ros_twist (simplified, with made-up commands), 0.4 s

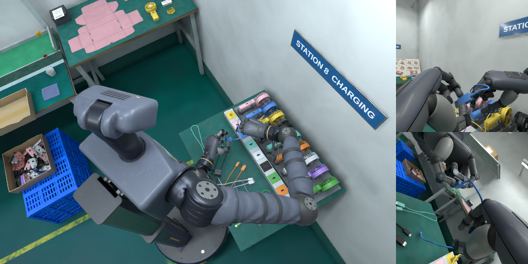R 453 -83 171, 5 58 -81, -43 75 50, 8, tips 15 30 124, 15 64 125, 6 43 74, -10 40 66, -21 39 59. L 376 -72 212, 84 -20 -50, -50 -63 -59, 4, tips 18 -33 106, 19 -59 108, 7 -45 63, -10 -43 56, -22 -42 51. Base. Camera 19 -386 1224, 26 39 -88, 65 -75 -14

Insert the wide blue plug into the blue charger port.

right_twist: {linear: {x: -0.002, y: 0.054, z: -0.006}, angular: {x: -0.11, y: 0.15, z: 0.13}}
right_gripper: {position: 0.009}
right_thumb: {thumb_x: 0.000, thumb_y: 0.000, thumb_z: 0.000}
right_index: {index_x: 0.000, index_y: 0.000, index_z: 0.000}
right_middle: {middle_x: 0.000, middle_y: 0.000, middle_z: 0.000}
right_ring: {ring_x: 0.000, ring_y: 0.000, ring_z: 0.000}
right_little: {little_x: 0.000, little_y: 0.000, little_z: 0.000}
left_twist: {linear: {x: 0.006, y: 0.027, z: -0.053}, angular: {x: -0.14, y: 0.08, z: -0.01}}
left_gripper: {position: 0.000}
left_thumb: {thumb_x: 0.000, thumb_y: 0.000, thumb_z: 0.000}
left_index: {index_x: 0.000, index_y: 0.000, index_z: 0.000}
left_middle: {middle_x: 0.000, middle_y: 0.000, middle_z: 0.000}
left_ring: {ring_x: 0.000, ring_y: 0.000, ring_z: 0.000}
left_little: {little_x: 0.000, little_y: 0.000, little_z: 0.000}
cmd_vel: {linear: {x: 0.000, y: 0.000}, angular: {z: 0.000}}
